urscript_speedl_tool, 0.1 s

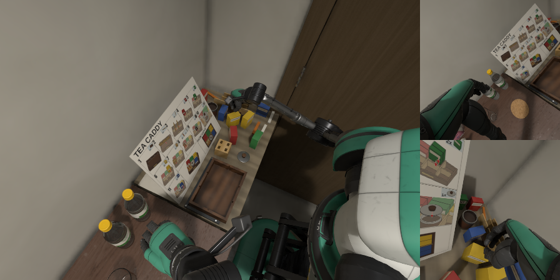R 144 734 686, -1 100 4, -30 -4 95, 3, tips 16 39 122, 23 56 124, 6 58 124, -10 40 65, -21 39 59. L -53 537 81, 0 100 0, 76 0 -65, 96, tips 15 12 123, 21 -106 124, 4 -106 125, -13 -107 122, -28 -104 102. Base. Camera 848, 3 82 57, 100 -4 0

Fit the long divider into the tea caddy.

speedl(in_tool([-0.024, 0.086, 0.022, -0.01, -0.02, 0.53]), a=5) # right
rq_move(222) # right
set_thumb([0.000, 0.000, 0.000]) # right
set_index([0.000, 0.000, 0.000]) # right
set_middle([0.000, 0.000, 0.000]) # right
set_ring([0.000, 0.000, 0.000]) # right
set_little([0.000, 0.000, 0.000]) # right
speedl(in_tool([0.000, 0.000, 0.000, 0.00, 0.00, 0.00]), a=5) # left
rq_move(0) # left
set_thumb([0.000, 0.000, 0.000]) # left
set_index([0.000, 0.000, 0.000]) # left
set_middle([0.000, 0.000, 0.000]) # left
set_ring([0.000, 0.000, 0.000]) # left
set_little([0.000, 0.000, 0.000]) # left
set_base([0.000, 0.000, 0.00])
